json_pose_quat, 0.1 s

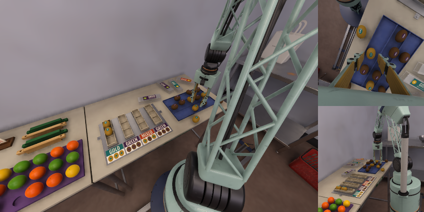R 401 -361 954, 0 0 -100, 95 31 0, 57. Base. Head -30 46. Camera 50 170 1493, 60 -35 -72, -50 -87 0
{"arm": {"position": [0.401, -0.361, 0.954], "rotation": [0.000, -0.588, -0.809, 0.000], "gripper": 0.057}, "base": [0.000, 0.000, 0.000], "head": [-0.522, 0.803]}

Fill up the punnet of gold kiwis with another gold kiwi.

{"arm": {"position": [0.401, -0.361, 0.943]}}
